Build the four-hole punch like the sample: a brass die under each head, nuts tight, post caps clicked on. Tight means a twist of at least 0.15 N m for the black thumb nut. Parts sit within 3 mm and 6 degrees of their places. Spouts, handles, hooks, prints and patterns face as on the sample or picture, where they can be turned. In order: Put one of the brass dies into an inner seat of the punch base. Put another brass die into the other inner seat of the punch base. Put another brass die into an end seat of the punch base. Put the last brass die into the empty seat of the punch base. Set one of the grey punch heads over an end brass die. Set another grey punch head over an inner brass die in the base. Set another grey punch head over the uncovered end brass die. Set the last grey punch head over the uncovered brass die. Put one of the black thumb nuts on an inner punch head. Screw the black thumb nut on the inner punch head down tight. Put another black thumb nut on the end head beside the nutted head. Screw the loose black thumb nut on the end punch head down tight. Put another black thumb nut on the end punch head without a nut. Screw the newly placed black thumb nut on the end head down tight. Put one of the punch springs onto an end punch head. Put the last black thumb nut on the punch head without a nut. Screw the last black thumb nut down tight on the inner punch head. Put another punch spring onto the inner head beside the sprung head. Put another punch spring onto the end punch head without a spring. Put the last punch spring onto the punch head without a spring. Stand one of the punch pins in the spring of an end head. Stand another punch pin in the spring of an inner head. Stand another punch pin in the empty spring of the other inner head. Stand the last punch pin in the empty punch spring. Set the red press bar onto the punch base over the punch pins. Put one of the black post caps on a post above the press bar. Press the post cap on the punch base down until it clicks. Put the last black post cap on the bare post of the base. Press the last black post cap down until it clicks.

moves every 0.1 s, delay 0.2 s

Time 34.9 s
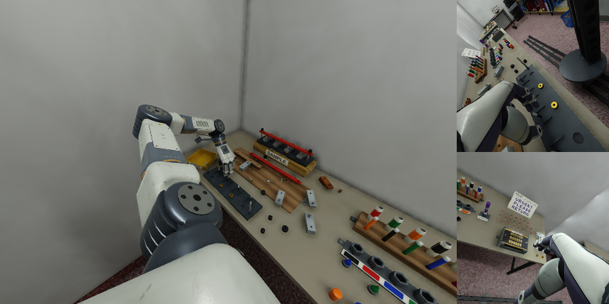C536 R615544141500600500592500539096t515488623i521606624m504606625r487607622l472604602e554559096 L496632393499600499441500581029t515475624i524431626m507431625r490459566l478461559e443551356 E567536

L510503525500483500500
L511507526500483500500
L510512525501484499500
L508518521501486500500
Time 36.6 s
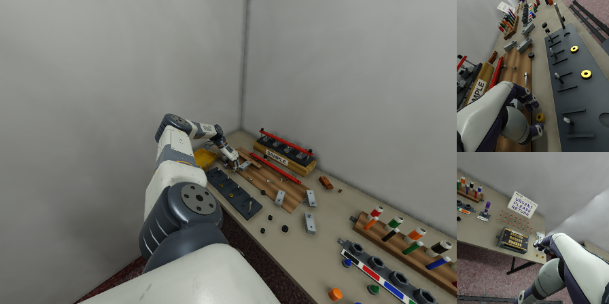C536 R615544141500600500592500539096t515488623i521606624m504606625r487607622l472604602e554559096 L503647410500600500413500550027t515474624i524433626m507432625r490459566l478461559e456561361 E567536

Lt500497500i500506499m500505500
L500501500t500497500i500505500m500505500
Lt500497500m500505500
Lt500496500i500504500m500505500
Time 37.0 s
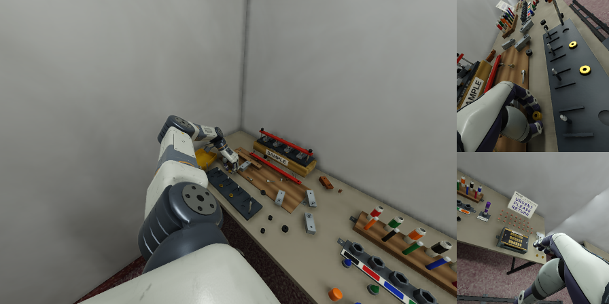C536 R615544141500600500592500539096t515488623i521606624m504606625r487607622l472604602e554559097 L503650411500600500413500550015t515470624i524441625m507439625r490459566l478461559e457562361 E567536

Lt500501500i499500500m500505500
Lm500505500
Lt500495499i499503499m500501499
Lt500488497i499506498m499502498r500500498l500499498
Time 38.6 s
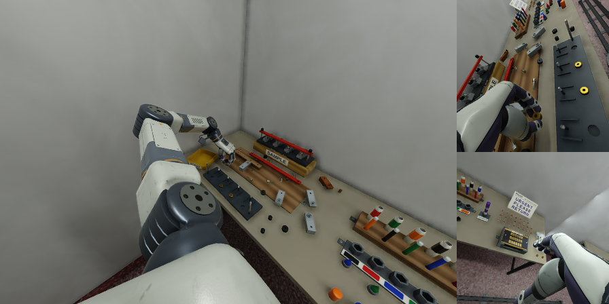C536 R615544141500600500592500539096t515488623i521606624m504606625r487607622l472604602e554559097 L495630406500600501405500532010t515468624i524443626m506444625r490459557l478459552e438548353 E567536

L465510480499482500500m500505498e466492471
L470521482500484499500r500499499e472505477
L479530487500488500500i498508497r500499499e480516484
L489530493500493500500t502487496e489519492
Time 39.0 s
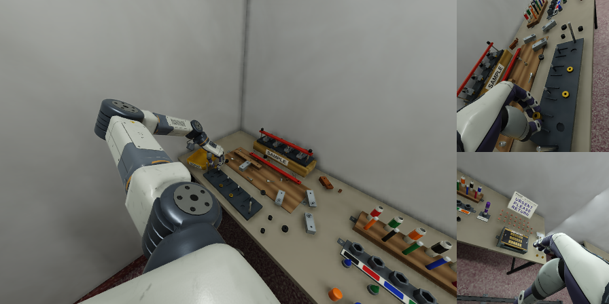C536 R615544141500600500592500539096t515488623i521606624m504606625r487607622l472604602e554559097 L482633398500600500400500507009t515467624i525443626m506444625r490458556l478458551e424544342 E567536

L496522498500497500500e497515499
L499513500e500509501
hold
hold
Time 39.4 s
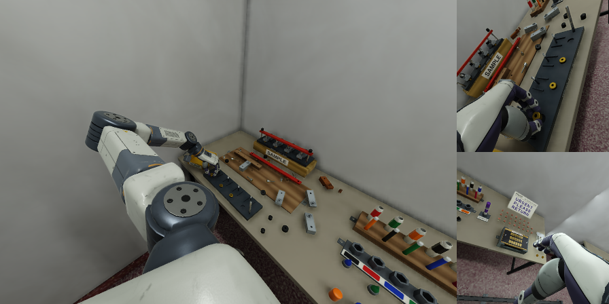C536 R615543141500600500592500539096t515488623i521606624m504606625r487607622l472604602e555558096 L479643396500600500400500501009t515467624i524443626m506444625r490457556l478458551e422550340 E567536

hold
hold
L500501501499500499500
L500503501498500498500e500508501
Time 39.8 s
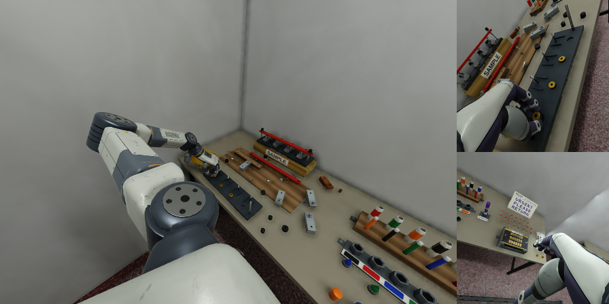C536 R615543141500600500592500539096t515488623i521606624m504606625r487607622l472604602e555559097 L479643396500600500400500501009t515467624i524443626m506444625r490457556l478458551e422550340 E567536

L500505501e500510501
L500506500e499510500
L499505500
L500503500
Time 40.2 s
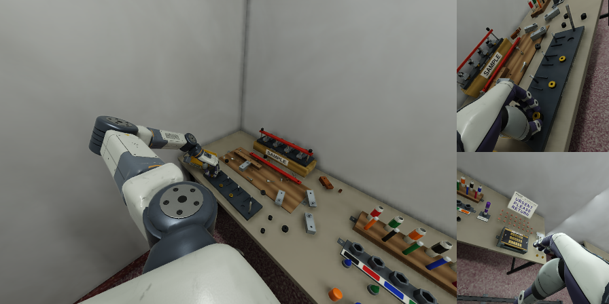C536 R615543141500600500592500539096t515488623i521606624m504606625r487607622l472604602e555559097 L479645396502600498400502501009t515467624i524443626m506444625r490457556l478458551e422554340 E567536

hold
hold
hold
Lt501493498i499505498m500503499
Lt499500500i500501500m500501500
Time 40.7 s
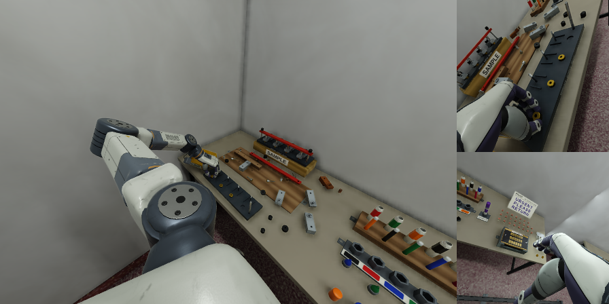C536 R615543141500600500592500539096t515488623i521606624m504606625r487607622l472604602e555559097 L479645396502600498400502501009t515467624i524443626m506444625r490457556l478458551e422554340 E567536

Lt500502500i500498500m500498500
Lt500504500i500496500m500496500
Lt500506500i500491500m500490500r500501502l500501501
Lt500507500i499492500r500503503l501502505
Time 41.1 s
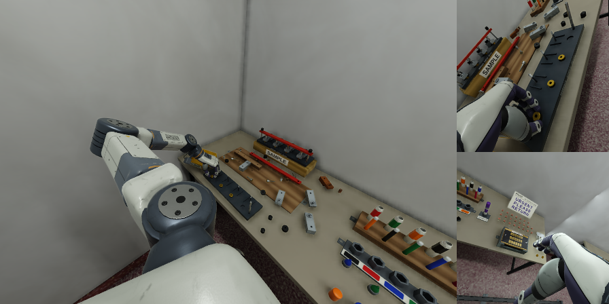C536 R615543141500600500592500539096t515488623i521606624m504606625r487607622l472604602e554559097 L479645396502600498400502501014t515470624i524441626m506442625r490457556l478458551e422554340 E567536

Lt500506500i499495500m500495500r500502506l500501503
Lt500504500r500501504l501501505
Lt500503500l501501504
Lt500501501i500501500r500500502
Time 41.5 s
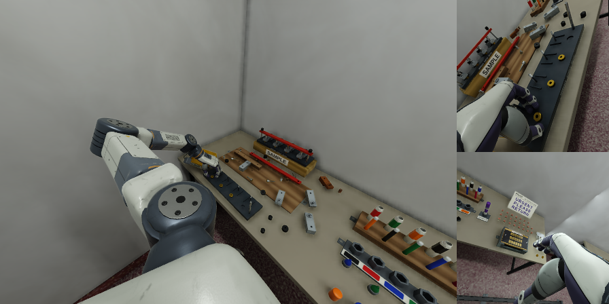C536 R615543141500600500592500539096t515488623i521606624m504606625r487607622l472604602e555559097 L479645396502600498400502501028t515476624i523433626m506434625r490460561l478460555e422554340 E567536

L499496500r500500502l500501502
L499489500t500499501r500500502l500500502
L500484500t500496500r500500502
L500482500t500496500r500500502
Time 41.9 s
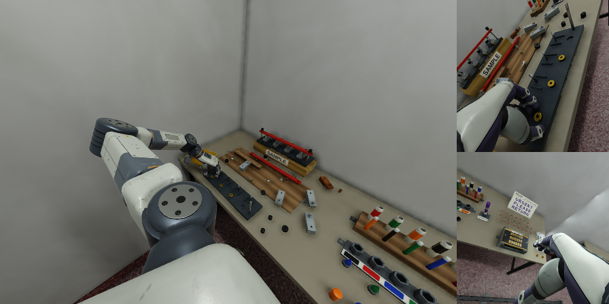C536 R615543141500600500592500539096t515488623i521606624m504606625r487607622l472604602e554559097 L479643396502600498400502501029t515477625i523434626m506434625r490460564l478461559e421554339 E567536

L500486500r500500502
hold
hold
hold
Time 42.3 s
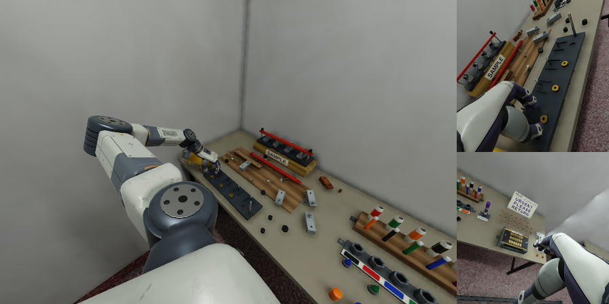C536 R615543141500600500592500539096t515488623i521606624m504606625r487607622l472604602e554559097 L479638396502600499400502501025t515474625i523434626m506434625r490460566l479461560e420551338 E567536

L500500500i500498500
Lt499509501i499488502m499508494
Lt500523502i497474502m499521476
Lt500533499i493467498m499522460
Lt500529497i493473496m501513460
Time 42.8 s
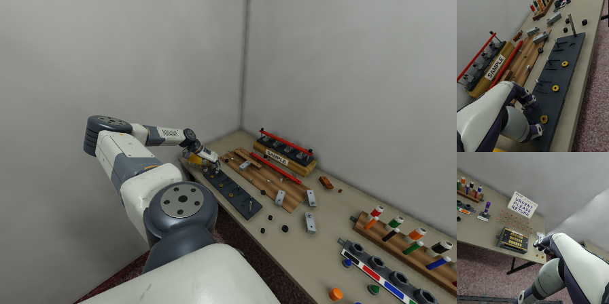C536 R615543141500600500592500539096t515488623i521606624m504606625r487607622l472604602e555559097 L479638396502600498400502501035t515483626i523421628m505444616r490460566l479461560e420552338 E567536

Lt500518496m501502478
Lm501501491
Lm500499495
hold
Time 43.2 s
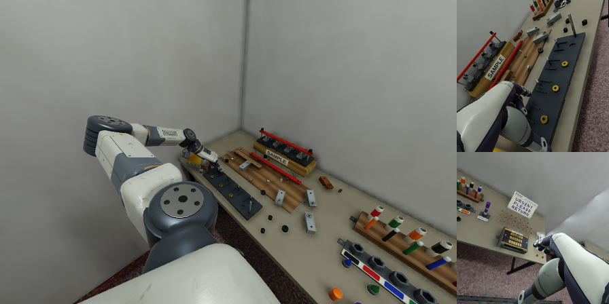C536 R615543141500600500592500539096t515488623i521606624m504606625r487607622l472604602e555559097 L479638396502600498400502501071t515511623i516394624m506457578r490460566l479461560e420552338 E567536

hold
hold
hold
L501492500500499500500t500484502i499516502
L504484501500497500500t500483502i499517502
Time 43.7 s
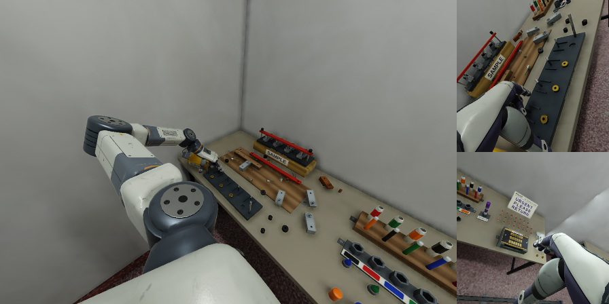C536 R615543141500600500592500539096t515488623i521606624m504606625r487607622l472604602e555559097 L479638396502600498400502501072t515512623i516394624m506456574r490460566l479461560e420552338 E567536

L515478506500492500500t500486501i500515501
L528478512500487500500t500491500i500510500
L536484514500484500500t500490500i500510500
L536490515500481500500t500489500i500511500
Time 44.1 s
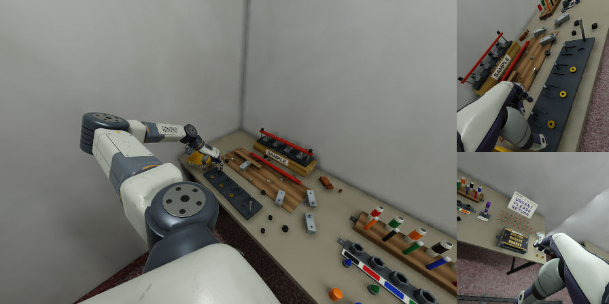C536 R615543141500600500592500539096t515488623i521606624m504606625r487607622l472604602e555559097 L485630399502600499401502490045t515495625i515413626m506456574r490460566l479461560e421548338 E567536

L534494514500480500500t500490500i500511500
L531496513500480500500t500491500i500511500
L528497512500480500500t500491500i500506500
L527497511501480501500t500500499i500505499
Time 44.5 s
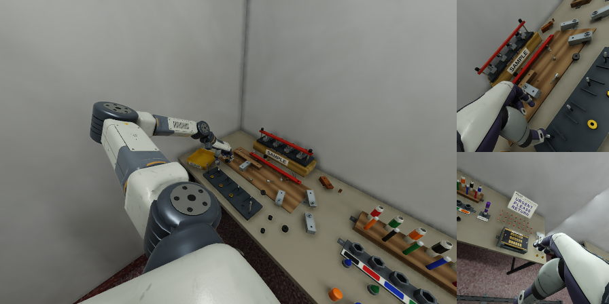C536 R615543141500600500592500539096t515488623i521606624m504606625r487607622l472604602e555559097 L499627404502600499407501464026t515482625i515427626m506456574r490460566l479461560e427543343 E567536

L526498511501480501500t501494498i501509498m500500499r500500498l500500498
L526499510500480500500t500498499i500503499m501500500r499500500l501500500
L523500509500481499500t500492499i500506499m500500499r500500499l500500499
L522500508500482500500t501489498i501508498m500500497r500500497l500500497
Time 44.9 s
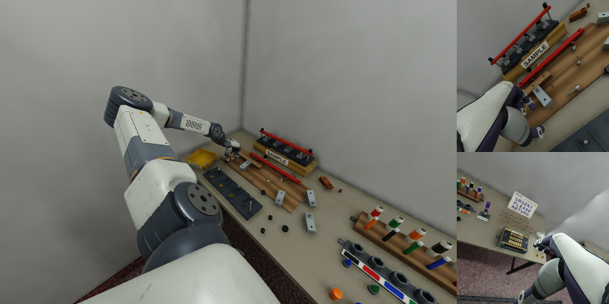C536 R615543141500600500592500539096t515488623i521606624m504606625r487607622l472604602e554559097 L509626409501600500421500439016t515476624i516435624m506456573r490460565l479461559e437535349 E567536

L522501508500481500500t500502501i500497501m500500499r500500499l501500500
L522501510500480500500t500504501m500500502r500500502l500500501
L523500511500479500500i499492502m500500502r500500502l500500502
L523499512500479500500m500500502r500500502
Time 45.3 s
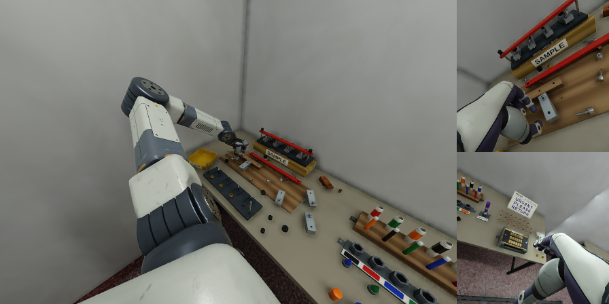C536 R615544141500600500592500539096t515488623i521606624m504606625r487607622l472604602e554559097 L519627412501600500439500420014t515474624i516434625m506456572r490460564l479461558e445535354 E567536

L523500511501479500500
L523501510501480500500
L524501509500480500500
L524502510500480500500
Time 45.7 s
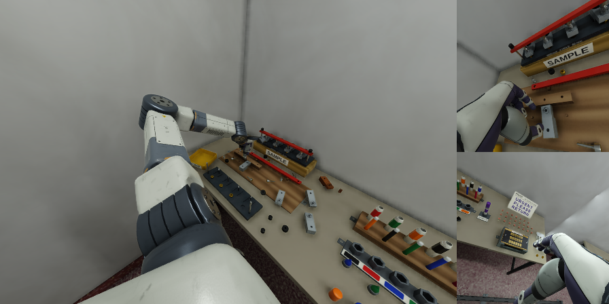C536 R615543141500600500592500539096t515488623i521606624m504606625r487607622l472604602e555559097 L529626417501600500465501406017t515475624i515431626m506456574r490460566l478461559e450548359 E567536

L524502511500480500500
L524503511500481501500
L525504510500480501500
L527505510500480501500
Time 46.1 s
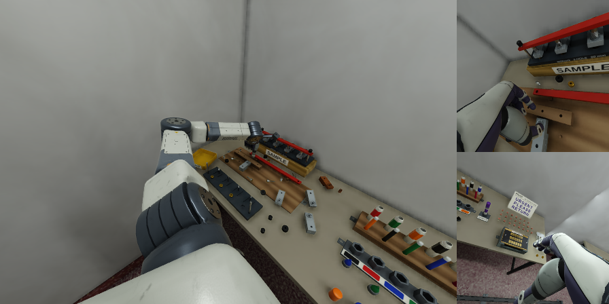C536 R615543141500600500592500539096t515488623i521606624m504606625r487607622l472604602e555559097 L538627421501600500493500400017t515475624i515431626m506456574r490460566l478461559e460567362 E567536

L528506511500480501500e551530500
L529507512501481501500
L531509513501481500500
L533513513500480500500
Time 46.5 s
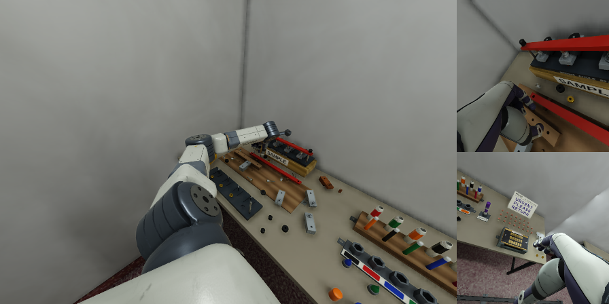C536 R615543141500600500592500539096t515488623i521606624m504606625r487607622l472604602e554559097 L550629426500600500521500402017t515475624i515431626m506456574r490460566l478461559e481581362 E567536

L530518512500482500500
L527524510501485501500
L517523507501490501500
L508518504501494500500
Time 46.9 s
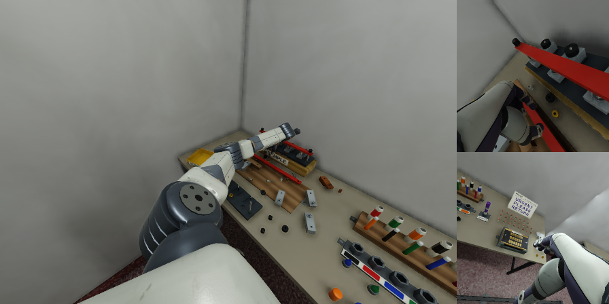C536 R615543141500600500592500539096t515488623i521606624m504606625r487607622l472604602e554559097 L562637430500600499546499411017t515475624i515431626m506456574r490460566l478461559e507584357 E567536

L500511502501497500500
L499505501
hold
hold
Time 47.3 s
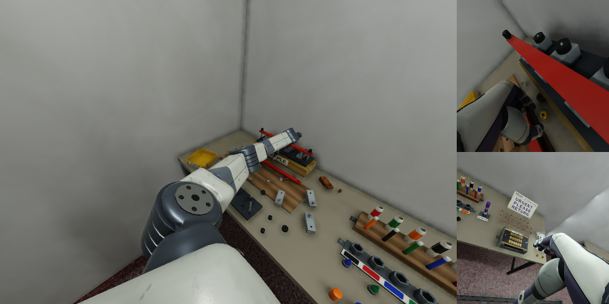C536 R615543141500600500592500539096t515488623i521606624m504606625r487607622l472604602e555559097 L564642431500600500551500414017t515475624i515431626m506456574r490460566l478461559e515584354 E567536

L500506503
L499512505
L499516505
L500516503t500496501i500506500
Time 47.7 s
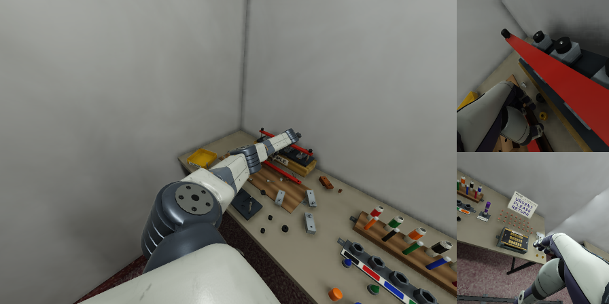C536 R615543141500600500592500539096t515488623i521606624m504606625r487607622l472604602e555559097 L564644432500600500551500414017t515475624i515431626m506456574r490460566l478461559e517584353 E567536

L500512501
L501508500t500495500i500506500
Lt500494500i500506500
Lt500494500i501506500
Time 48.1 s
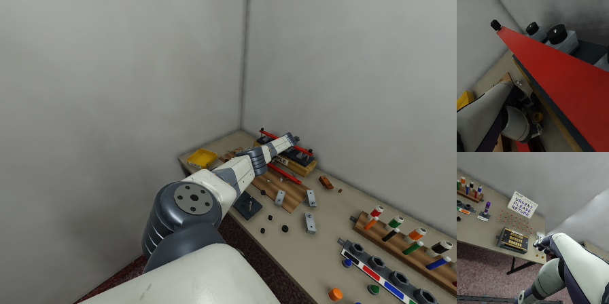C536 R615543141500600500592500539096t515488623i521606624m504606625r487607622l472604602e554559097 L564649433500600500551500414010t515471625i516437626m506456574r490460566l478461559e521584351 E567536

L500501500t500495500i501507500
Lt500496498i501506498r500500499
Lt500491497i501510496m500500497r500500498l501500498
Lt501485495i502514494r500500497
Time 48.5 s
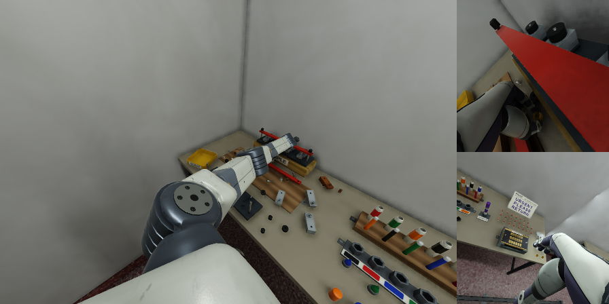C536 R615543141500600500592500539096t515488623i521606624m504606625r487607622l472604602e555559097 L564649433500600500551500414006t515469625i516440627m506456574r490460566l478461559e521584351 E567536

Lm500500497r500500497l501500497
L500496500i502512496m500500497r500500497
L500488500t501490497i501508498m500500497r500500497l501500498
L499476498t501492498i501505499m500500497r500500497l500500498
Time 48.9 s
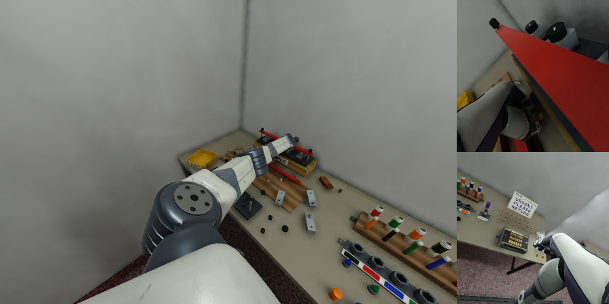C536 R615543141500600500592500539096t515488623i521606624m504606625r487607622l472604602e554559097 L564649433500600500550500414005t515468624i516442625m507456571r490460563l479461556e521584351 E567536

L495465493500502500500t501493498i501506498m500500497r500500497l500500498
L491463486500506500500t501493498i501508497m500500497r500499498l500499498
L486471478499510500500t501491498i501510497m500500497r500499498e444501516
L483482472499513500500t502489497i502511497m500500497r500499498l500499498
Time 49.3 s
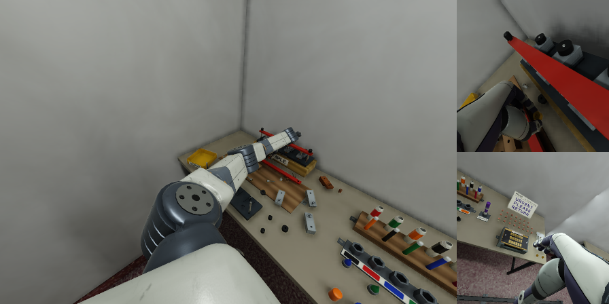C536 R615544141500600500592500539096t515488623i521606624m504606625r487607622l472604602e554559097 L562637430500600501547501412005t515468624i516440626m507456567r490460559l479460554e508585356 E567536

L482488468499517500500t502488496i502512496
L482491467499519500500t502486496i502513495m500499498r500499498l500499498
L483494469499520500500t501485496i502515495
L484496470499521500500r499499499
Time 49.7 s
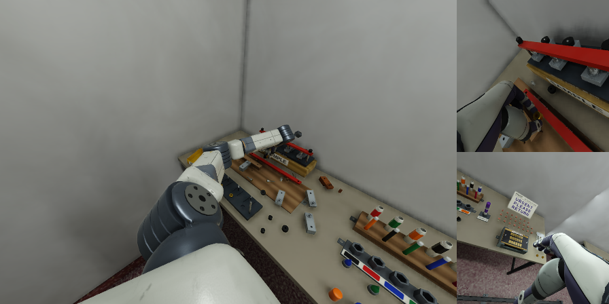C536 R615543141500600500592500539096t515488623i521606624m504606625r487607622l472604602e555559097 L555630418500600501527501404004t516468624i516441626m507456564r490459557l478459552e485584361 E567536

L485498472499521500500t501485495m500500499r499498499
L485498473499520500500
L486498475499520499500
L486498475499520500500
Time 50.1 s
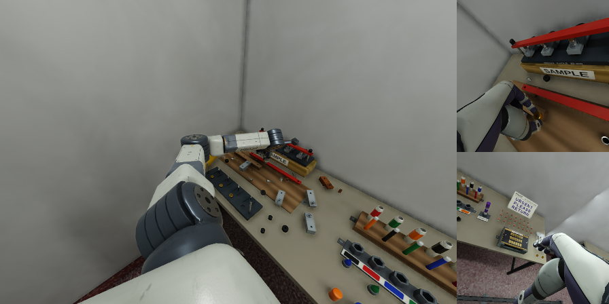C536 R615543141500600500592500539096t515488623i521606624m504606625r487607622l472604602e555559097 L549629406500600501498501400004t515467624i516441626m507455563r490457556l478458551e467576362 E567536

L486499476499520500500
L487499476499520500500t501490497i502511496
L487499476499520500500t501489497i502512496
L487499477500520500500t501490497i502511496
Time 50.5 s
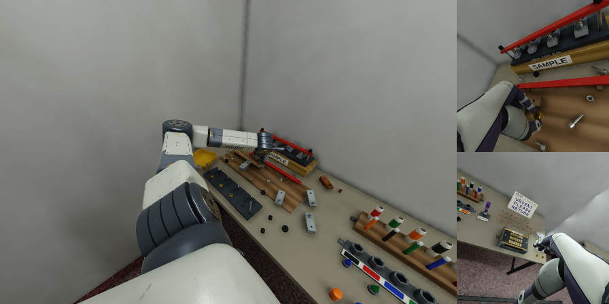C536 R615543141500600500592500539096t515488623i521606624m504606625r487607622l472604602e555559097 L543629396500600500469500405004t515467624i516441626m507455563r490457556l478458551e455560361 E567536

L486500477500521500500t501492498i501509497
L487500477499520499500t501490497i502510496
L487500476499520499500t501488497i502512496
L487500476500520500500t501492498i501508498
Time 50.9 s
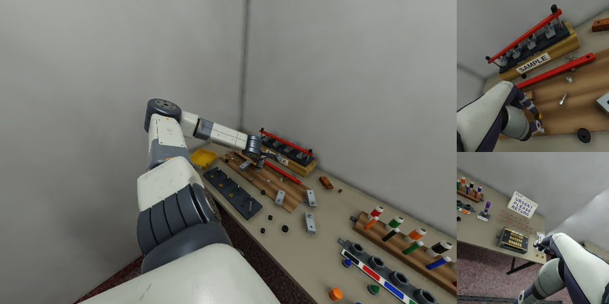C536 R615543141500600500592500539096t515488623i521606624m504606625r487607622l472604602e555559097 L538629386500600500443500418005t515468624i516441626m507455563r490457556l478458551e449544358 E567536

L486501475500520500500t501493498i501506498e492476490
L486501475499520500500i501507498m500500501r500500501l500500501
L485501474499520500500m500500502
L485503473500520500500
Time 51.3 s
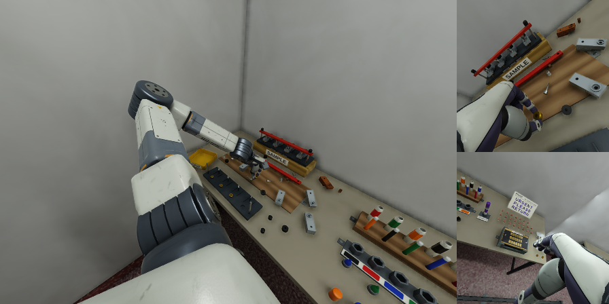C536 R615544141500600500592500539096t515488623i521606624m504606625r487607622l472604602e554559097 L532629376500600500422500437005t516468624i516440626m507455563r490457556l478458551e445533354 E567536

L484504471500520500500r500500501
L483504469499520500500l501501501
L481507465499519500500
L479511462500518500500
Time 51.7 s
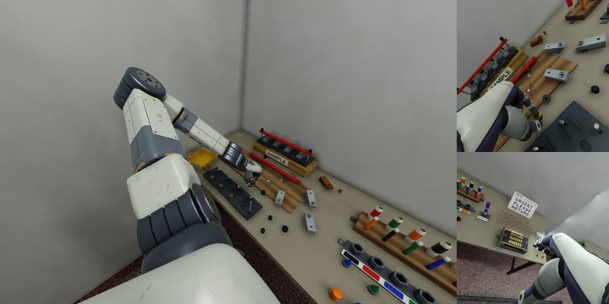C536 R615544141500600500592500539096t515488623i521606624m504606625r487607622l472604602e554559097 L525630364500600500407500462005t516468624i516440626m507455564r490457557l478459552e443525350 E567536

L482519468500514500500
L486527477500509500500
L493527487499505500500
L498519496
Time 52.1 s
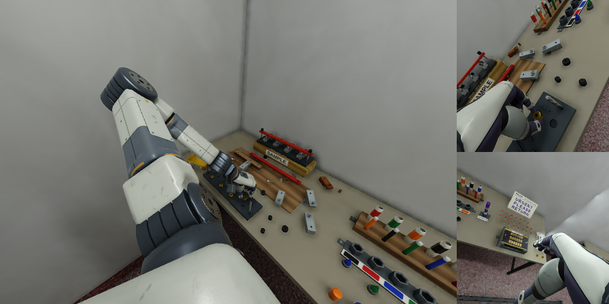C536 R615544141500600500592500539096t515488623i521606624m504606625r487607622l472604602e554559097 L518638351500600500402500482005t516468624i516440626m507455564r490457558l478459553e438530348 E567536

L500510500
L500504499
hold
L500500500
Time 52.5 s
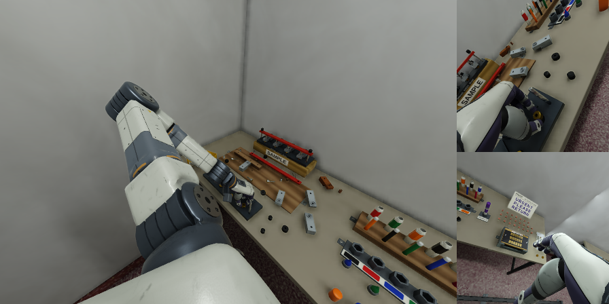C536 R615544141500600500592500539096t515488623i521606624m504606625r487607622l472604602e554559096 L517643350500600500401500484005t516468624i516440626m507455564r490457558l478459553e437535349 E567536

hold
L500500501
L499501502500500499500
L498503503
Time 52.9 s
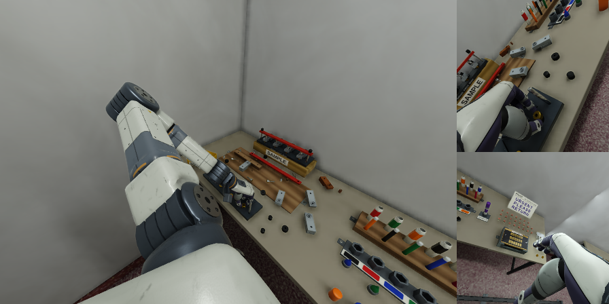C536 R615544141500600500592500539096t515488623i521606624m504606625r487607622l472604602e554559096 L517643350500600500401500483005t516468624i516440626m507455564r490457558l478459553e437535349 E567536

L498505502
L499506501
L500505500
hold
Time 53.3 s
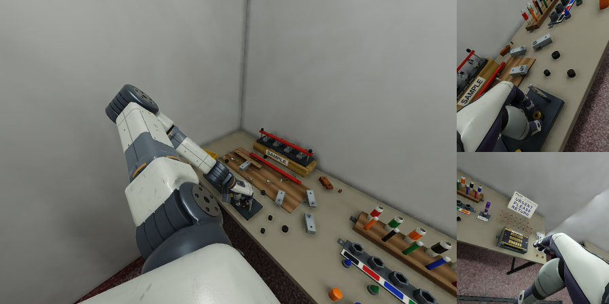C536 R615544141500600500592500539096t515488623i521606624m504606625r487607622l472604602e554559097 L517645351501600499401501483005t516468624i516440626m507455564r490457558l478459553e436537350 E567536

L500501499
hold
hold
hold
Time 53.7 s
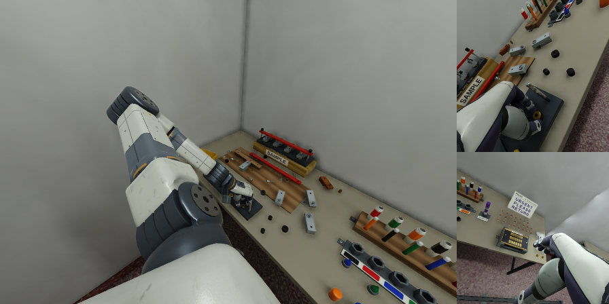C536 R615544141500600500592500539096t515488623i521606624m504606625r487607622l472604602e554559097 L517646350501600500401501483005t516468624i516440626m507455564r490457558l478459553e436538350 E567536

Lt500495499i501507498
Lt500498499i500503499
Lt500501500i500499500
Lt500502500i500497500
Lt500504500i499495500
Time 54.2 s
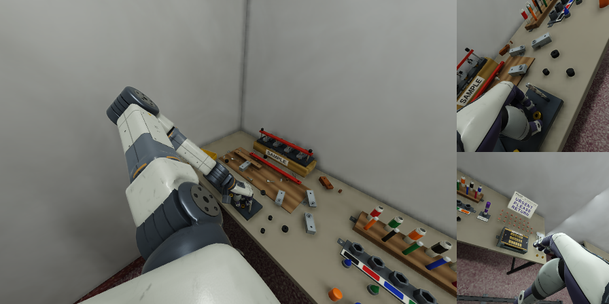C536 R615544141500600500592500539096t515488623i521606624m504606625r487607622l472604602e554559097 L517646350501600500401501483007t515469624i515440626m507455564r490457558l478459553e436538350 E567536

Lt500505500i499493500m500500502r500501503l500500502
Lt500502500m500501506r500502504
Li500498500r500500504l501503503
Lm499499504r500499503l501502503
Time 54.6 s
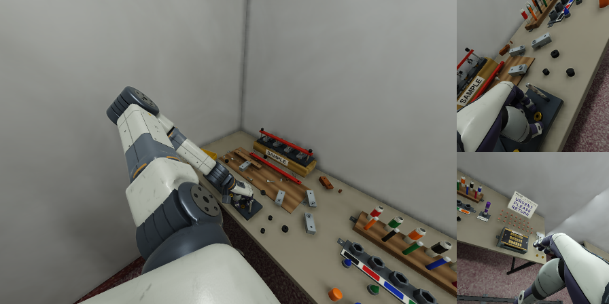C536 R615544141500600500592500539096t515488623i521606624m504606625r487607622l472604602e554559097 L517646350501600500401501483014t515473624i515433626m507455567r490458560l478459554e436538350 E567536

Lm499500502r500500502l501501503
L500499500m500500502r500500502l500500502
L500491500m500500502l500500502
L500481500m500500502r500501501
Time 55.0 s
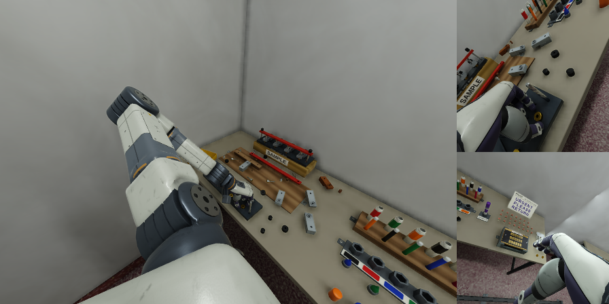C536 R615544141500600500592500539096t515488623i521606624m504606625r487607622l472604602e554559097 L517646350501600500401501483013t515473624i515433626m506456571r490458564l479461558e436538350 E567536

L500475500r500501501
L500474500m500500501l500499501
L500481500m500500501r500501501
hold
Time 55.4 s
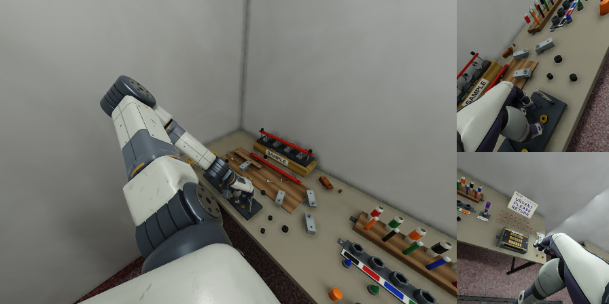C536 R615544141500600500592500539096t515488623i521606624m504606625r487607622l472604602e554559097 L517637350501600500401501483013t515473624i515433626m506456573r490459565l478461559e437528347 E567536

hold
hold
hold
hold
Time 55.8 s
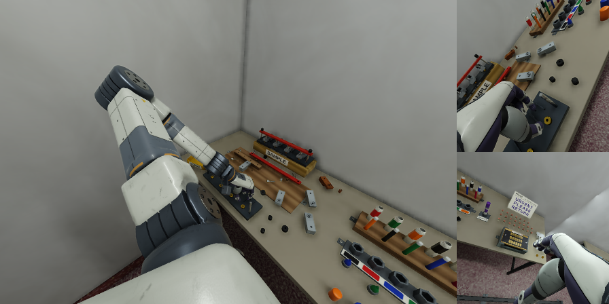C536 R615544141500600500592500539096t515488623i521606624m504606625r487607622l472604602e554559096 L517635350501600500401501483013t515473624i515433626m506456574r490460566l478461560e437526346 E567536

Lt500503501i500496501m500500503
Lt499513502i501485502m499500516
Lt499527501i504473501m498483538
Lt500533498i508468498m497450546
Lt501527497i507477497m499440533
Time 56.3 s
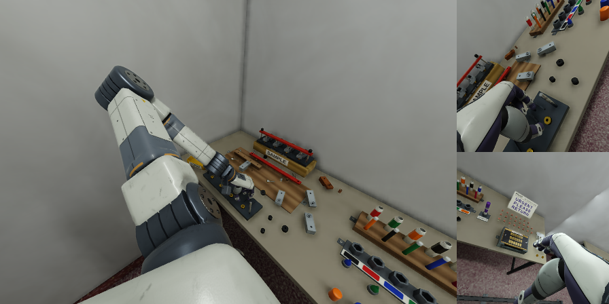C536 R615544141500600500592500539096t515488623i521606624m504606625r487607622l472604602e554559097 L517635351501600500401501483026t515480626i516423628m506457585r490460566l478461560e437526346 E567536

Li505488497m502462512
Lm503480501
Lm502492499
hold
